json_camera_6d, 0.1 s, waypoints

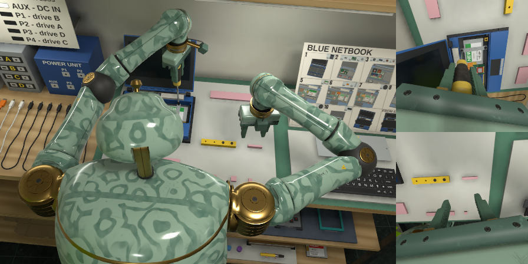R 173 3 1091, -4 55 83, 100 -5 8, 52. L -69 -191 1175, -3 59 80, -42 72 -55, 29. Base. Camera 1842, 3 -60 -80
{"right": {"position": [0.173, 0.003, 1.091], "rotation": [-0.087, -0.834, 0.545, 0.995, -0.049, 0.083], "gripper": 0.052}, "left": {"position": [-0.069, -0.191, 1.175], "rotation": [0.905, 0.354, -0.234, -0.424, 0.722, -0.547], "gripper": 0.029}, "base": [0.000, 0.000, 0.000]}

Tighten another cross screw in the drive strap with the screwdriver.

{"right": {"position": [0.172, 0.003, 1.092], "rotation": [-0.097, -0.837, 0.539, 0.994, -0.053, 0.097], "gripper": 0.052}, "left": {"position": [-0.070, -0.191, 1.180], "rotation": [0.439, 0.727, -0.528, -0.898, 0.333, -0.288], "gripper": 0.000}, "base": [0.000, 0.000, 0.000]}
